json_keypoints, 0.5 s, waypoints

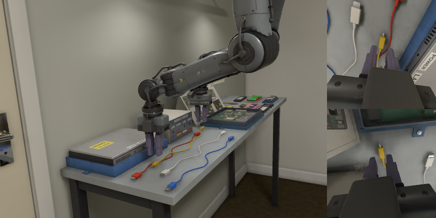R 396 -300 50, 0 0 -100, -99 -10 0, 21. L 347 168 50, 0 0 -100, 99 10 0, 21. Base. Camera -188 931 374, 53 -82 -19, -84 -53 -6
{"right": {"points": [396.3, -300.3, 169.6, 416.1, -298.2, 49.6, 375.3, -302.4, 49.7]}, "left": {"points": [347.4, 168.2, 170.4, 367.6, 170.0, 50.4, 326.9, 165.8, 50.5]}, "base": [0.0, 0.0, 0.000]}

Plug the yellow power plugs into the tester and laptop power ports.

{"right": {"points": [395.6, -299.5, 134.0, 415.6, -297.5, 13.9, 374.8, -301.7, 14.0]}, "left": {"points": [347.0, 168.9, 137.8, 367.4, 170.7, 17.8, 326.6, 166.5, 17.8]}}
